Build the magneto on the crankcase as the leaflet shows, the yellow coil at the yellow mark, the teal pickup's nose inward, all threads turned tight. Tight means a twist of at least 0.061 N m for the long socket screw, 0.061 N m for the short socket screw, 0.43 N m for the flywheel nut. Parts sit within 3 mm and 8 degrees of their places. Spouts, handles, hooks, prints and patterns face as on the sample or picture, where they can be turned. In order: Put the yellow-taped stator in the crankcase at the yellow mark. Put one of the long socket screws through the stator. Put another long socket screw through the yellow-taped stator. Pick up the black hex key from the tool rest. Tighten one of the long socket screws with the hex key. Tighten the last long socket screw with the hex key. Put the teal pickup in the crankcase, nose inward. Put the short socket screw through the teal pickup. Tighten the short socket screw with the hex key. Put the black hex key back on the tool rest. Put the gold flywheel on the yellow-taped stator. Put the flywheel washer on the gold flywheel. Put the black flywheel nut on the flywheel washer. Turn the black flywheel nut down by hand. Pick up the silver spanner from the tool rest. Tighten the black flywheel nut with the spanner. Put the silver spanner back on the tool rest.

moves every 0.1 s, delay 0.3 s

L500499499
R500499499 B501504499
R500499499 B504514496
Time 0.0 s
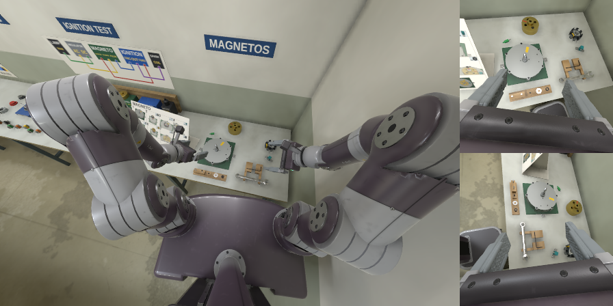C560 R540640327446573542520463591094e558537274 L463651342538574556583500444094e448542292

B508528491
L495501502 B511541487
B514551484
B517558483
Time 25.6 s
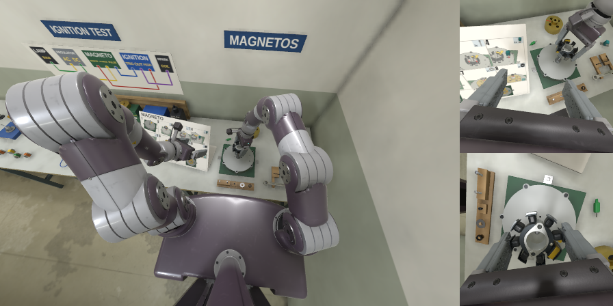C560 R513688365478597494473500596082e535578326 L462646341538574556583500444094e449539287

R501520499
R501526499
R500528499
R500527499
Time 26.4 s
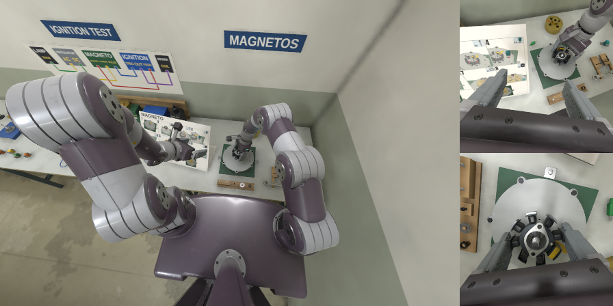C560 R512705365478597494472500596082e534593330 L462646341538574556583500444094e449539287

hold
R501499499
hold
hold
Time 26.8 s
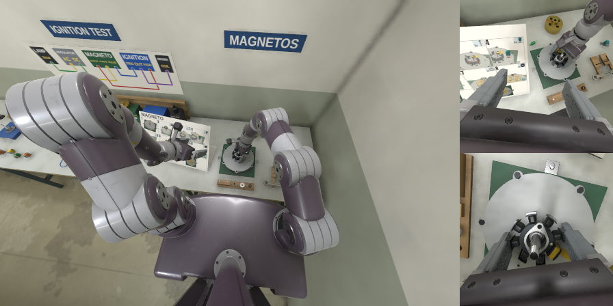C560 R512710365478597494472499596082e534596331 L462646341538574556583500444094e449539287

R501500499500500500512
hold
hold
hold
R500499499
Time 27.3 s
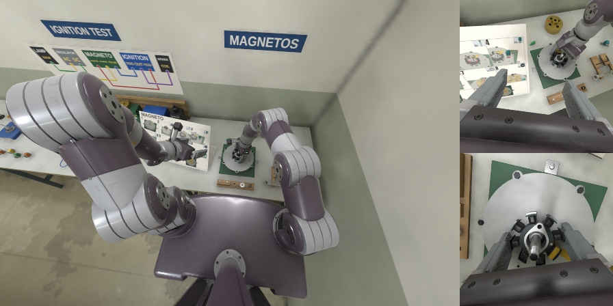C560 R512710365478597495472499596094e534596331 L463646341538574556583500444094e449539287

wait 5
R501499499
hold
hold
hold
R502493499500499500500
R502485499501497500500
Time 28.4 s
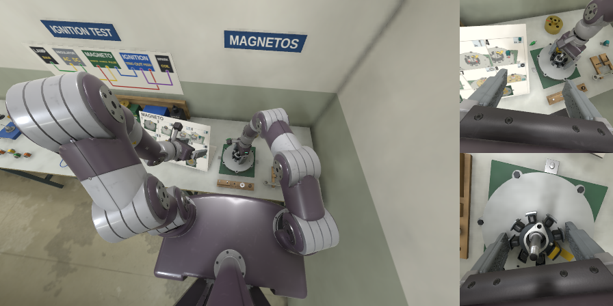C560 R512710365478597494472499596094e534596331 L462646341538574556583500444094e449539287

R501478497503489499500
R500474494506480499500
R497476490507470498500
R494481485508463498500
R493486482507460498500
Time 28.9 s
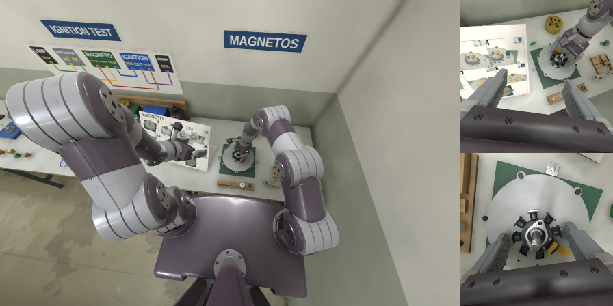C560 R513703364479598495462497592094e534588329 L462647341538574556583500444094e449539287

R492490480506460498460
R492492478505460497460
R492494478505460498460
R491495478505460498465
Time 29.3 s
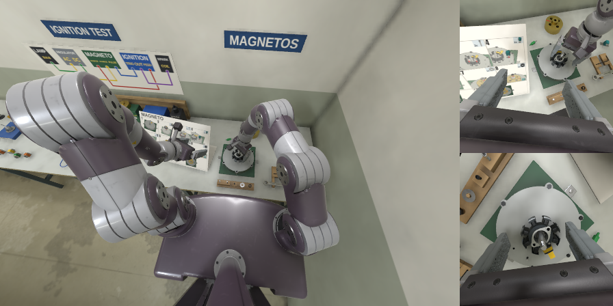C560 R510696359485599497421489560094e530580324 L463646341538574556583500444094e449539287

R491497478504460498500
R491498478504459498500
R492499478503459499500
R492500478503460499500
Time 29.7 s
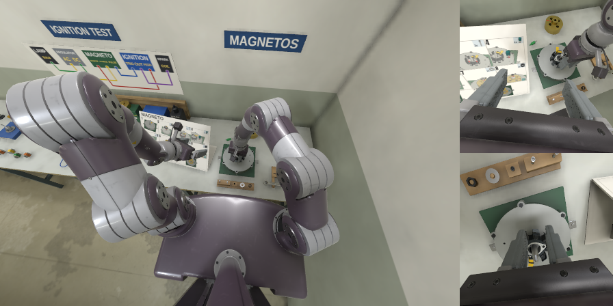C560 R506694350490599498401490505021e525576319 L463646341538574556583500444094e449539287

R492501479503460499500
R491502479502459499500
R491502479502459499500
R492504479502460499500
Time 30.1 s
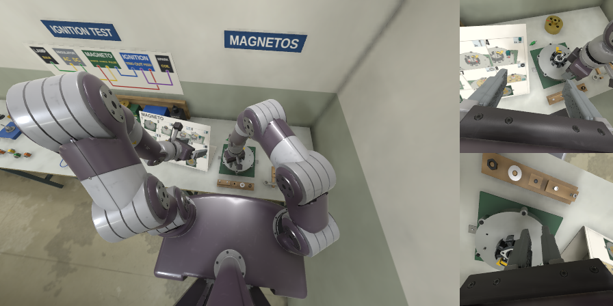C560 R503694341494600498414494449021e520575314 L463647342538574556583500444094e449539287

R492506479502460499500
R492508480501460499500
R493510481501460499500
R494512484501460499500
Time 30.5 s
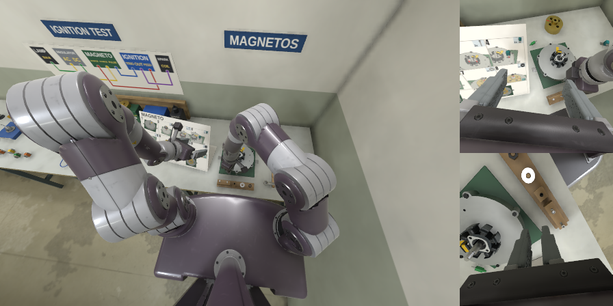C560 R499696333497600499458498409021e515575310 L463646342538574556583500444094e449539287

R495514486500462499500
R497513491500470500500
R499510495500480501500
R500505498501490501500
